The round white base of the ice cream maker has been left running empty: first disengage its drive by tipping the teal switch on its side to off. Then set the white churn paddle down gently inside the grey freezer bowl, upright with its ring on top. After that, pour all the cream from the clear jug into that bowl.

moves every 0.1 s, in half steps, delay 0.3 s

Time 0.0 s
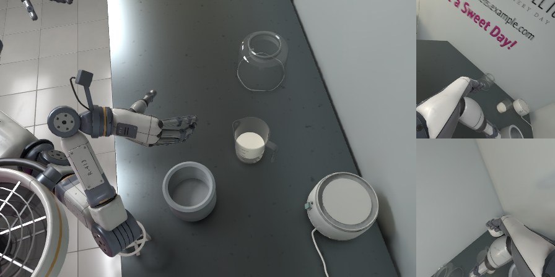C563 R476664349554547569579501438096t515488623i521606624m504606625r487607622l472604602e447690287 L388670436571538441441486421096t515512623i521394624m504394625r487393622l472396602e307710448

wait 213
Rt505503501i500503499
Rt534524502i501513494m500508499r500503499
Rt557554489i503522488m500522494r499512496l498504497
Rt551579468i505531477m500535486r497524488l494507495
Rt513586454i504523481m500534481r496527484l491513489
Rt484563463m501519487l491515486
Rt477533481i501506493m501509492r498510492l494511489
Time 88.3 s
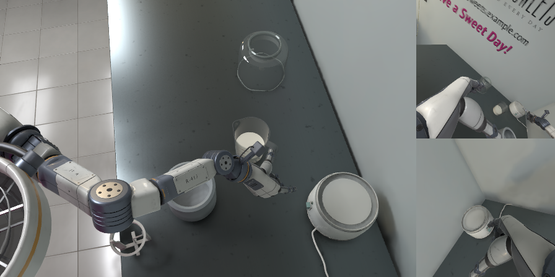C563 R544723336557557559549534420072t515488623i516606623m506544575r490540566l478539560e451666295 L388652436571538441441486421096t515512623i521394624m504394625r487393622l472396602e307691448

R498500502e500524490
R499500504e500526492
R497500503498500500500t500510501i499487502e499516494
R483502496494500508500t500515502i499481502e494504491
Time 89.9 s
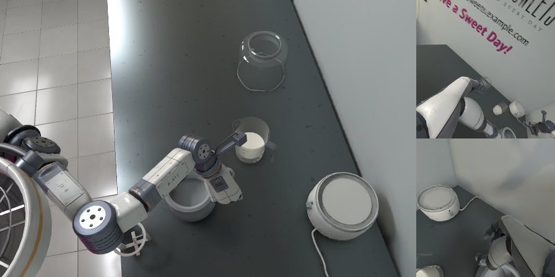C563 R511729326522591534536525410021t515519624i515567625m506544575r490540566l478539560e445670285 L388652436571538441441486421096t515512623i521394624m504394625r487393622l472396602e307691448

R432512481478500530500t501508498i501492498m500500499r500500499l500500499
R432514481478498530500t502517495i503485495m500500497r500500497l500500497
R432516481478498532500t500502500i500499500m500499500r500501500l500500499
R434514480478500530500t499493502i498511503m500500501r500500502l500500501
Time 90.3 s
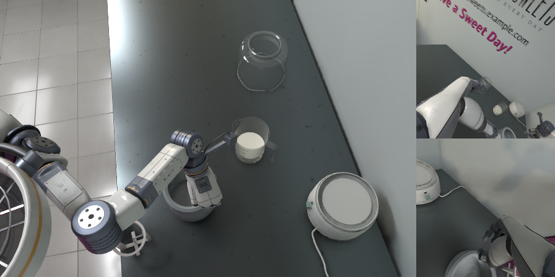C563 R495732321501598518532517407010t515528624i515562625m506544574r490540566l479539560e444669285 L388652436571538441441486421096t515512623i521394624m504394625r487393622l472396602e307691448

R432514481478500530500m500500502r500500502
R432516481478500530500r500500501e507492511
R432516481480500529500e508484517
R430516479478500532500e508480517
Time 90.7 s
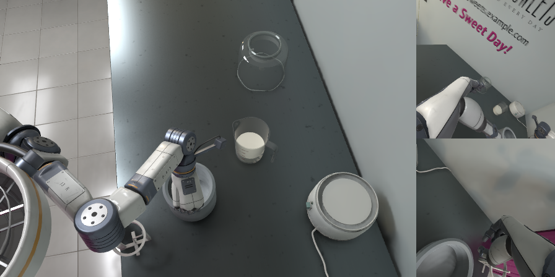C563 R480736316479598502529508405007t515531623i516562625m506543574r490540566l478539559e445670286 L388652436571538441441486421096t515512623i521394624m504394625r487393622l472396602e307691448

R430516479478500532500e511484520
R429518477478500530500e514490524
R427518476480500529500e514490526
R420522473481500527500e515488529
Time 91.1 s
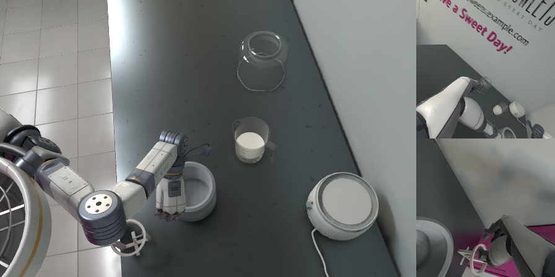C563 R466738312461591489529501404012t515528624i515565625m506544574r490540566l478539559e447667289 L388652436571538441441486421096t515512623i521394624m504394625r487393622l472396602e307691448

R415526470484500522500e514482534
R419528469489500517500e510488526
R423528470492500512500e507504513
R427530469
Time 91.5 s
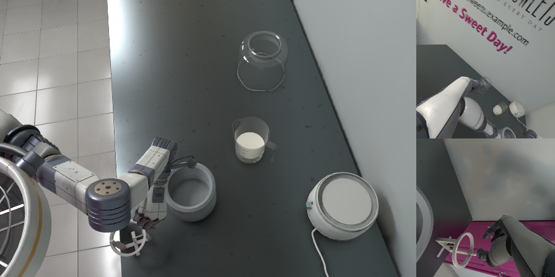C563 R446743306441576474530491405012t515528624i515565625m506544574r490540566l478539559e450664295 L388652436571538441441486421096t515512623i521394624m504394625r487393622l472396602e307691448

R432530470498500502500
R448522477
R466514485
R484508493
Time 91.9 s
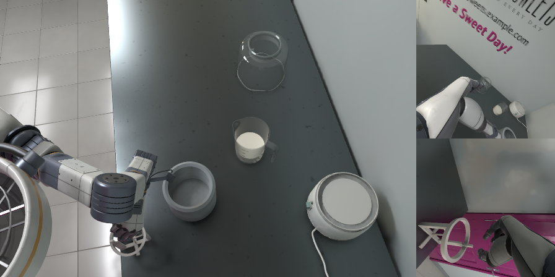C563 R430750299436571470531488406012t515528624i515565625m506544574r490540566l478539559e452664298 L388652436571538441441486421096t515512623i521394624m504394625r487393622l472396602e307691448

hold
R500500500500500502500
hold
hold
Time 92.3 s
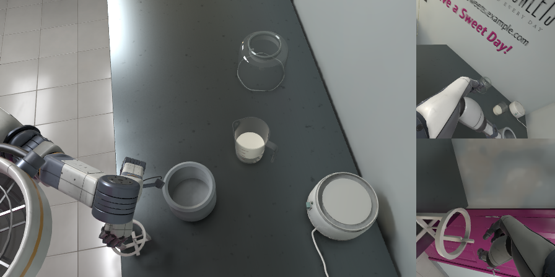C563 R423753296436571470531488406012t515528624i515565625m506544574r490540566l478539559e452666298 L388652436571538441441486421096t515512623i521394624m504394625r487393622l472396602e307691448

R504514499t500501500i500498500
R505528497t501505499i501494498m500500499r500500499l501500499
R503530497498500498500t500500501i500499500m499500500r500500501l501500500
R502528500t500500501i500502500m500500501r500500501
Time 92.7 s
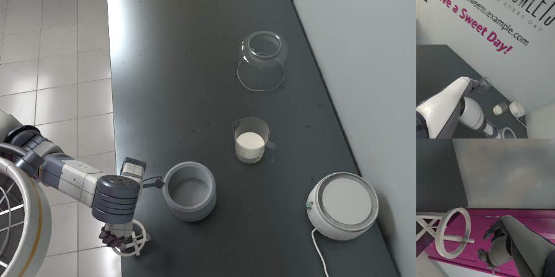C563 R424753296435570470531489406012t515528624i515565625m506544574r490540566l478539559e452666298 L388652436571538441441486421096t515512623i521394624m504394625r487393622l472396602e307691448

R500524500m500500501
R500520500
hold
hold
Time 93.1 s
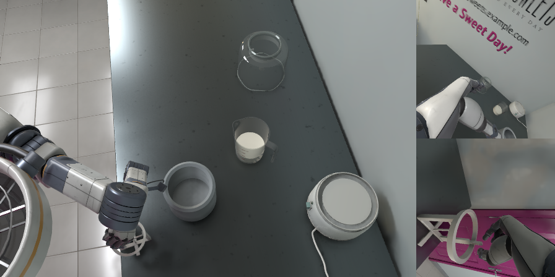C563 R424759296436570469531487406010t515529625i516564625m506543575r490540566l479539559e454673297 L388652436571538441441486421096t515512623i521394624m504394625r487393622l472396602e307691448

R500500500
hold
Rt500507500i500497501
hold
Rt500507499i500495500
Rt500506500i501493500
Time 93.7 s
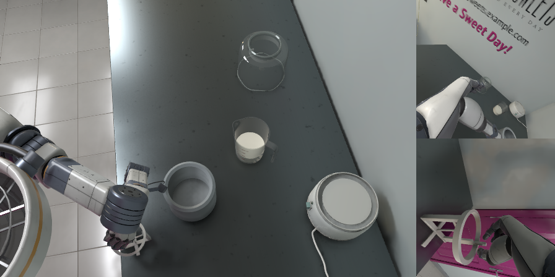C563 R424761296436570469531487406010t515529625i516565625m506544575r490540567l479539559e454677296 L388652436571538441441486421096t515512623i521394624m504394625r487393622l472396602e307691448

Rt500505500i501494500
Rt500504500i501494500
Rt500502499i500496499r500500499
Rt501512495i502487495m500500498r500500498l500500499
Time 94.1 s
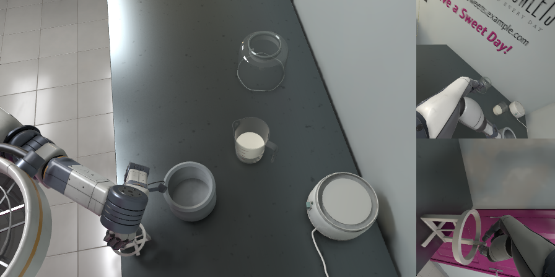C563 R424761296436570470531487406000t515537625i516559626m506544575r490540567l479539559e454677296 L388652436571538441441486421096t515512623i521394624m504394625r487393622l472396602e307691448

Rt502522491i504478490m500500497r500500497l500500497
Rt503529486i505473486m500500497r500500497
Rt503528487m500500497r500500497l501500497
R500496502t504527487m500500497r500500497
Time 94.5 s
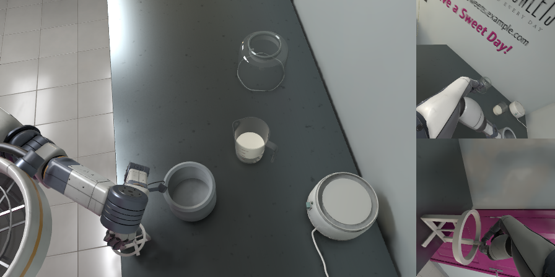C563 R424761296436570469531487406000t515539625i516555626m506544574r490540566l479539559e454676296 L388652436571538441441486421096t515512623i521394624m504394625r487393622l472396602e307691448

R499478506m500500497r500500497l501501498
R499456513502498500500m500500497r500500497l500500498
R506434525502490500500
R517420537502484500500m500500497r500501497l500500498
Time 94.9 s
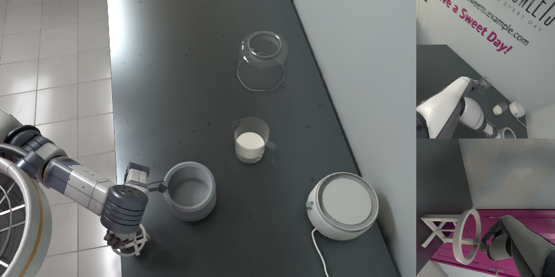C563 R424761296436570470531487406000t515540624i516555625m506544570r490540562l479539555e454676296 L388652436571538441441486421096t515512623i521394624m504394625r487393622l472396602e307691448

R529416545502480498500e489446515
R538418549502476498500m500500497e491436531
R543422552502472498500m500500497r499501499l500501499e487430544
R545424555504470499500e487458525
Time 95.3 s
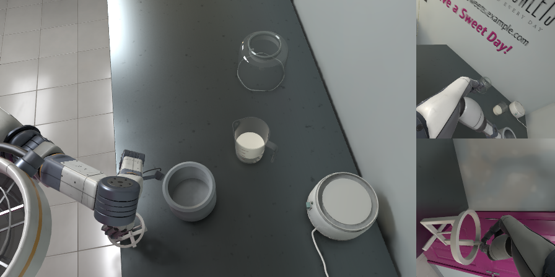C563 R426748301438571466537488408000t515540624i516555626m506544567r491540559l479540553e452666298 L388652436571538441441486421096t515512623i521394624m504394625r487393622l472396602e307691448

R555434553504468499500m500501498l500501499e495486505
R566448547503468497500m500501499r500501499l500501499e499496506
R575464540503466495500e500488516
R578478536503464495500e497482521
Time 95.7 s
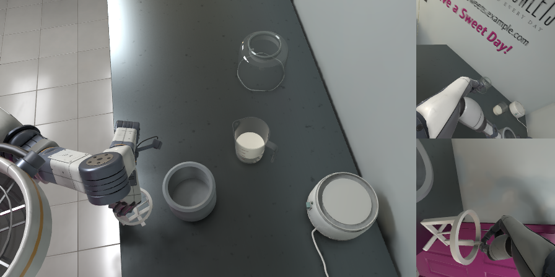C563 R435730312448573455555489418000t515540624i516555626m506544563r490541557l479541552e449653304 L388652436571538441441486421096t515512623i521394624m504394625r487393622l472396602e307691448

R580492529503464497500e491468531
R586500526505464497500e483454541
R587502523505464495500e484462537
R579502521503466495500e494486518
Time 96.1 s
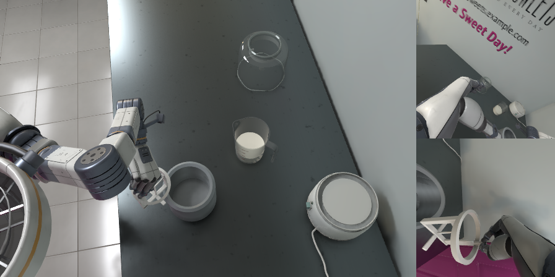C563 R450722321462575446574489434000t515540624i516555626m506545562r490542556l478542551e449651307 L388652436571538441441486421096t515512623i521394624m504394625r487393622l472396602e307691448

R561504515503474495500e501500504
R543504511503482497500
R522502505
hold
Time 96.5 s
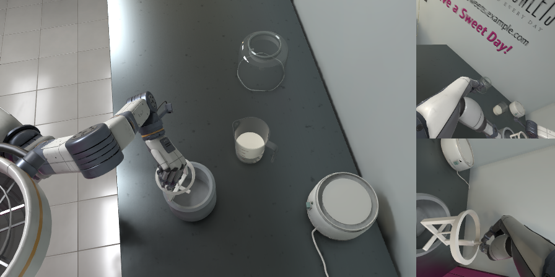C563 R469722326479577440589490455000t515540624i516555626m506545562r490542556l478542551e447644314 L388652436571538441441486421096t515512623i521394624m504394625r487393622l472396602e307691448

R502500500502498498500
hold
hold
R492522500499502496500
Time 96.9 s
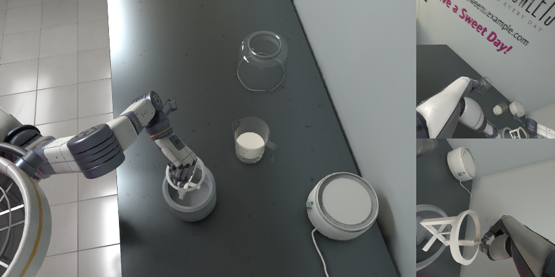C563 R475722328484578439592489462000t515540624i516555626m506545562r490542556l478542551e447645314 L388652436571538441441486421096t515512623i521394624m504394625r487393622l472396602e307691448

R488544501496502493500
R492558500496500493500
R496564501
R498570500
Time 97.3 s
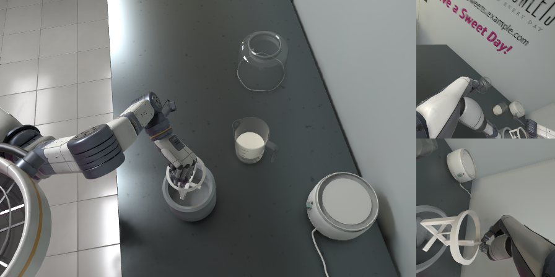C563 R475723328486578439592488463000t515540624i516555626m506545562r490542556l478542551e448645315 L388652436571538441441486421096t515512623i521394624m504394625r487393622l472396602e307691448

R500572498
R502570498e523542536
R502566500
R500554500
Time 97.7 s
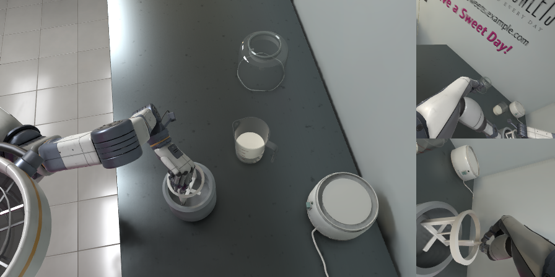C563 R473738328488577438592484463000t515540624i516555626m506545562r490542556l478542551e454653322 L388652436571538441441486421096t515512623i521394624m504394625r487393622l472396602e307691448

R500538500t505527488r500501500
R500520500
hold
hold
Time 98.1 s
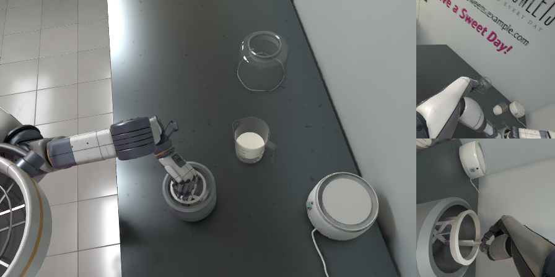C563 R473753328488577438592484463000t515540624i516555626m506545562r490542556l478542551e459662329 L388652436571538441441486421096t515512623i521394624m504394625r487393622l472396602e307691448

hold
R500500500
R500504500
R500510500
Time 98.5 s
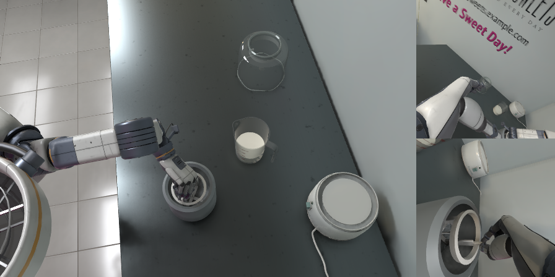C563 R473755328488578438592484463000t515540624i517555626m506545562r490543556l478542551e460664331 L388652436571538441441486421096t515512623i521394624m504394625r487393622l472396602e307691448

R500512500
R500510500500500498500
R502510500
R502510500
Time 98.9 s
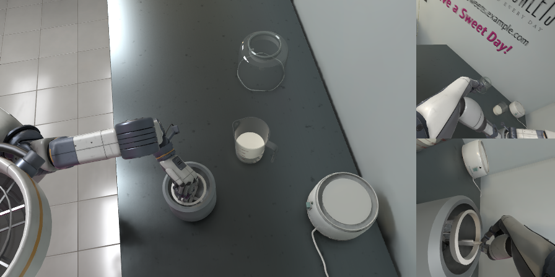C563 R473756328488578438592485463000t515540624i517555626m506545562r490543556l478542551e460665331 L388652436571538441441486421096t515512623i521394624m504394625r487393622l472396602e307691448

R498498500
hold
hold
hold
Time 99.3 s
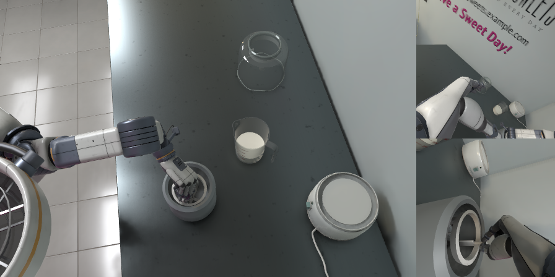C563 R474758328489577438591483463000t514541624i516555626m506545562r490543556l478542551e460666332 L388652436571538441441486421096t515512623i521394624m504394625r487393622l472396602e307691448

hold
hold
Rt503514495i502486495
Rt501500500i500499500
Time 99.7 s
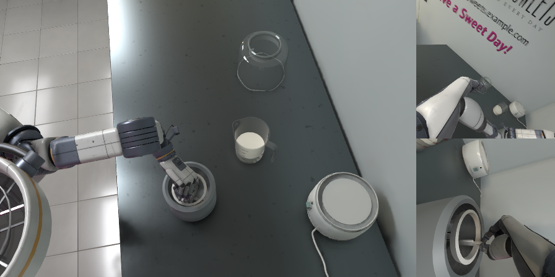C563 R473758328489578438592484463000t515541624i516555626m506545562r490543556l478542551e460666332 L388652436571538441441486421096t515512623i521394624m504394625r487393622l472396602e307691448

Rt500498500i500502500
Rt500496500i500503500
Rt500490500i499509499m500500502r500499502l500499501
Rt500490500i499509499m500497504r500500504l501498505
Rt500494500i499505500m500500505r500499504l500499504
